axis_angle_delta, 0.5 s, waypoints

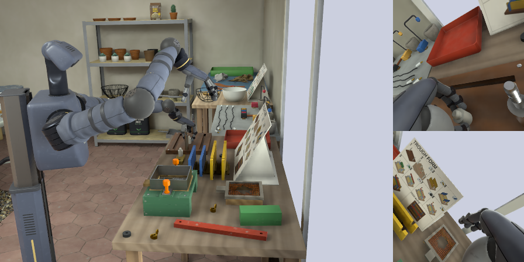R 571 -148 394, 0 0 -100, 100 0 0, 96, tips 15 -12 123, 21 106 124, 4 106 125, -13 107 122, -28 104 102. L 645 415 47, 1 0 -100, -98 -19 -1, 19, tips 15 -29 124, 24 -63 126, 6 -63 125, -10 -43 56, -22 -42 51. Base. Camera 237 -1576 704, 21 93 -29, 97 -23 -2

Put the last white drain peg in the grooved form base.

right position: 0.0 0.0 0.0
left position: 0.0 0.0 0.0; gripper: 3.6; thumb: 0.0 0.8 0.0; index: 0.0 -1.0 0.0; middle: 0.0 -0.8 0.0; ring: 0.0 0.2 0.6; little: 0.0 0.1 0.4
